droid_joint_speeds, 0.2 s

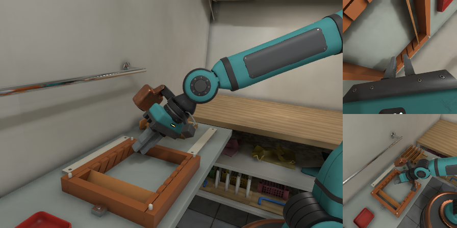R joints -34 -18 134 12 25 38, 477 304 73, 48 43 -76, 9 84 53, 20. Camera 96 704 345, 56 -77 -30, -80 -60 6

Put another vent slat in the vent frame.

[0.19, -0.01, -0.08, -0.71, 0.39, 0.88, 0.82]
